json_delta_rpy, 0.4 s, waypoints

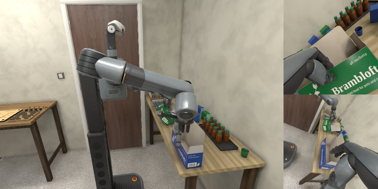R 346 -477 1142, -1 0 -100, 42 91 0, 96, tips 16 -12 122, 29 106 124, 6 107 125, -18 107 121. L 488 210 987, -13 0 -99, -99 7 13, 1, tips 15 -36 124, 24 -53 125, 6 -54 124, -13 -55 122. Base. Camera 121 -1011 1535, 11 94 -32, 99 -12 -3

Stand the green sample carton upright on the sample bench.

{"right": {"position": {"x": 1.3, "y": 0.0, "z": -0.5}, "rotation": {"roll": 0.0, "pitch": 0.1, "yaw": 0.0}, "thumb": {"thumb_x": 0.1, "thumb_y": -0.1, "thumb_z": 0.0}, "index": {"index_x": 0.0, "index_y": -0.1, "index_z": 0.0}, "middle": {"middle_x": 0.0, "middle_y": 0.2, "middle_z": 0.0}, "ring": {"ring_x": 0.2, "ring_y": -0.5, "ring_z": -0.5}}, "left": {"position": {"x": -11.6, "y": -3.6, "z": -6.5}, "rotation": {"roll": -0.5, "pitch": -12.4, "yaw": -1.8}, "grip": 0.00, "thumb": {"thumb_x": 3.1, "thumb_y": -17.2, "thumb_z": -6.1}, "index": {"index_x": -0.8, "index_y": 10.3, "index_z": -4.0}, "middle": {"middle_x": 0.0, "middle_y": 2.3, "middle_z": -1.1}, "ring": {"ring_x": 0.0, "ring_y": 4.2, "ring_z": -1.7}}, "base": {"forward": -0.2, "left": 0.0, "turn_left": 0.0}}
